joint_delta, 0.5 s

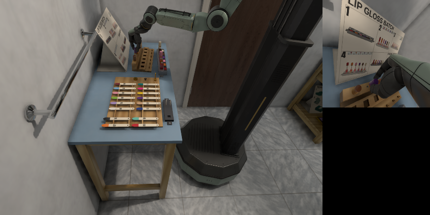R joints 7 13 77 -20 -58 34, 661 -113 880, 1 0 -100, 81 -58 1, 5, tips 20 39 149, 21 74 150, 8 52 89, -13 49 79. Torso joints 816. Base. Camera 328 937 1415, 9 -71 -69, -98 -18 6

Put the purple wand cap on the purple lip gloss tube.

R577489584737473096495t501512496i502489496m500500493r500500494 B500500500
